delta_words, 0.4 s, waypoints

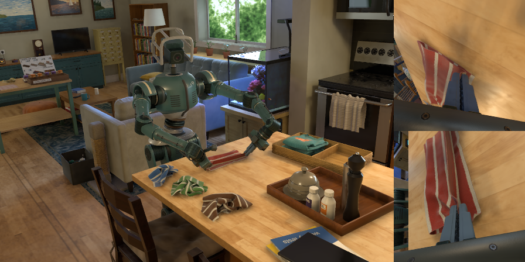R 19 814 1789, 34 66 66, 49 48 -73, 3. L 228 820 1927, -64 76 8, 48 48 -74, 2. Base. Camera 843, -2 33 94, 100 5 0

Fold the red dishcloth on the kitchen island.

R left 10 up 30 away 20 tipnear 6 cw 1 tipright 5 open 2 L left 10 up 30 away 20 tipnear 6 tipright 4 close 2 B500500500
